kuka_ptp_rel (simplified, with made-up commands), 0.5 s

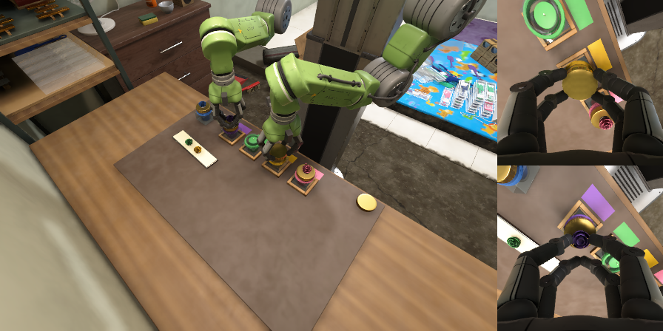R joints -13 -44 62 88 130 135 8, 347 -138 104, 0 0 -100, -69 72 0, 20, tips 19 -16 146, 18 19 146, -18 5 146, -18 -5 146. L joints -24 -15 24 106 112 164 102, 338 53 97, -10 -7 -99, -86 51 5, 34, tips 19 25 147, 18 -26 146, -18 -25 146, -18 25 146. Torso joints 769. Base. Camera 697 276 606, -42 -40 -81, -66 75 -3

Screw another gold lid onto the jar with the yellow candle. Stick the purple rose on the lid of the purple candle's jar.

R: PTP_REL {A1 0.21, A2 1.06, A3 -1.90, A4 -0.22, A5 1.30, A6 -1.89, A7 1.09}
R: GRIP(4.5)
L: PTP_REL {A1 -0.18, A2 1.53, A3 -3.40, A4 1.28, A5 2.29, A6 -2.47, A7 2.43}
L: GRIP(19.8)
